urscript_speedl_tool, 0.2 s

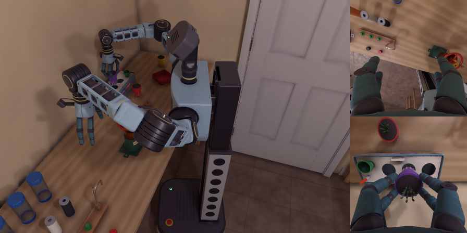R -360 875 1341, 0 100 0, -33 0 -94, 40, tips 19 -28 130, 19 28 131, -19 29 131, -19 -29 131. L -297 695 706, 0 100 0, 3 0 100, 112, tips 19 66 131, 19 -66 131, -19 -66 131, -19 66 131. Base. Camera 1890, 0 67 74, 100 -1 0

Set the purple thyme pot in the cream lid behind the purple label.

speedl(in_tool([-0.001, 0.000, 0.045, 0.00, 0.00, 0.00]), a=5) # right
rq_move(198) # right
set_thumb([0.000, 0.000, 0.000]) # right
set_index([0.000, 0.000, 0.000]) # right
set_middle([0.000, 0.000, 0.000]) # right
set_ring([0.000, 0.000, 0.000]) # right
speedl(in_tool([0.000, 0.000, 0.000, 0.00, 0.00, 0.00]), a=5) # left
rq_move(0) # left
set_thumb([0.000, 0.000, 0.000]) # left
set_index([0.000, 0.000, 0.000]) # left
set_middle([0.000, 0.000, 0.000]) # left
set_ring([0.000, 0.000, 0.000]) # left
set_base([0.000, 0.000, 0.00])
